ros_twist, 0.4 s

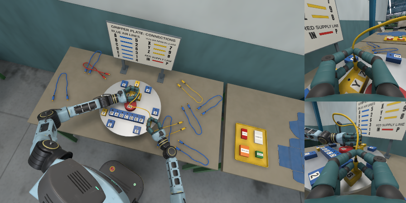R 500 -11 934, 47 88 1, 88 -47 2, 0, tips 19 -3 130, 19 9 132, -19 12 131, -19 -10 131. L 616 158 947, 79 -61 -1, -61 -79 -13, 0, tips 18 2 130, 19 -12 130, -19 -11 128, -19 12 128. Base. Camera 189 -135 1939, 39 16 -91, 52 -85 7

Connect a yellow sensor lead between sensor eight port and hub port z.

right_twist: {linear: {x: 0.000, y: -0.001, z: -0.008}, angular: {x: 0.00, y: 0.00, z: 0.00}}
right_gripper: {position: 0.000}
right_thumb: {thumb_x: 0.000, thumb_y: 0.000, thumb_z: 0.000}
right_index: {index_x: 0.000, index_y: 0.000, index_z: 0.000}
right_middle: {middle_x: 0.000, middle_y: 0.000, middle_z: 0.000}
right_ring: {ring_x: 0.000, ring_y: 0.000, ring_z: 0.000}
left_twist: {linear: {x: -0.001, y: 0.000, z: -0.007}, angular: {x: 0.00, y: 0.00, z: 0.00}}
left_gripper: {position: 0.000}
left_thumb: {thumb_x: 0.000, thumb_y: 0.000, thumb_z: 0.000}
left_index: {index_x: 0.000, index_y: 0.000, index_z: 0.000}
left_middle: {middle_x: 0.000, middle_y: 0.000, middle_z: 0.000}
left_ring: {ring_x: 0.000, ring_y: 0.000, ring_z: 0.000}
cmd_vel: {linear: {x: 0.000, y: 0.000}, angular: {z: 0.000}}
